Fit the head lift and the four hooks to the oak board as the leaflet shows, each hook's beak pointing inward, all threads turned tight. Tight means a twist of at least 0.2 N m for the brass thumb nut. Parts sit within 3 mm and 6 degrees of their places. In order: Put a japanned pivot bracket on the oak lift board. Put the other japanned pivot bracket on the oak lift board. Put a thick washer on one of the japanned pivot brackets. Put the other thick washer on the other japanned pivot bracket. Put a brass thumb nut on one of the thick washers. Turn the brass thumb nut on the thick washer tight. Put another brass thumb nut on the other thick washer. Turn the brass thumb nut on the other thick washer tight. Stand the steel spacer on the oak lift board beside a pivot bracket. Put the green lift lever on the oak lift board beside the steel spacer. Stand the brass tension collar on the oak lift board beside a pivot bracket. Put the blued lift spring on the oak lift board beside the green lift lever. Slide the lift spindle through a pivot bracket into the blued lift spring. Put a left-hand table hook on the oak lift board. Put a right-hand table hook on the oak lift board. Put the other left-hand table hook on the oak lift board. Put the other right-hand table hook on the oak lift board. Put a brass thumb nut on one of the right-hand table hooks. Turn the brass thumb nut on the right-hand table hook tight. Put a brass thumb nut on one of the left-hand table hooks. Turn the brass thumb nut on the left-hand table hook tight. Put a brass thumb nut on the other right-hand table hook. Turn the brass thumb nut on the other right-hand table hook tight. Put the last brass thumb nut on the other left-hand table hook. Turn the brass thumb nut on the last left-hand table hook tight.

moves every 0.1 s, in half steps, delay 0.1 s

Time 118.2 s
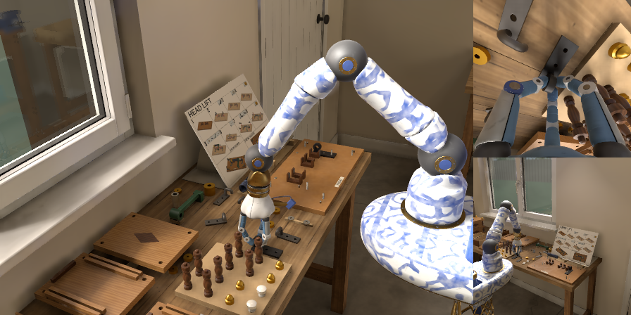C528 R506719524495600492454490412009t500486646i510507646m491507646e561594529

Rt500508497i494494496m506493496
Rt500509496i493493496m507492495
hold
Rt500510495i492492495m508491494
Rt500511495i492491494m509490493
Rt500512494i491491493m510489492
Rt500513494i490490493m511489492
Rt500514493i489490492m511488491
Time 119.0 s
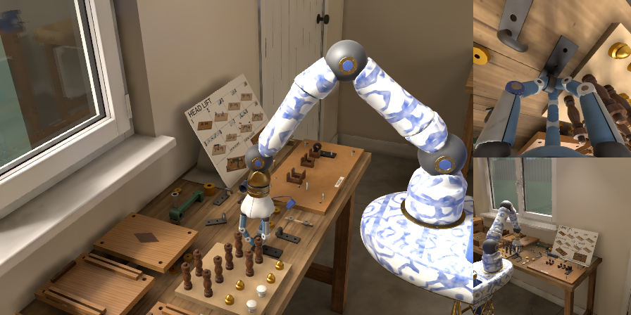C528 R506719524495600492454490412005t500487646i507506645m494506645e561593529

Rt500515492i489489491m512487490
Ri486490489m515489489
R500496500t500515492i485489489m515488488
R500488500t500516491i484489488m516488487
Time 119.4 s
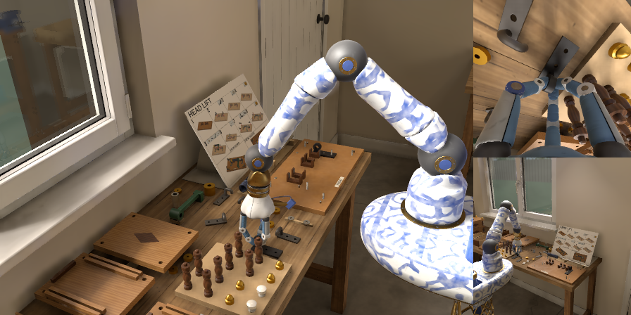C528 R506719524495600492454490412003t500488646i507506645m495506645e561594529

R501472504i483488487m517487487
R503454510t500517491m517487486
R512442524t500518490i482487486m518486485
R519438544i481486484m519486484
